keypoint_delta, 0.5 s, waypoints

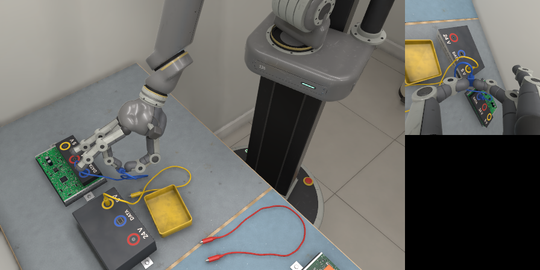R -189 700 474, -43 73 -53, -83 -55 -9, 6, tips 0 -19 160, 30 95 176, 0 11 162, -30 105 172. Camera 1701, 1 77 63, 100 -1 0

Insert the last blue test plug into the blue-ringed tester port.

R544537455451458487463475514t500525483i500500500m500464470r500502498
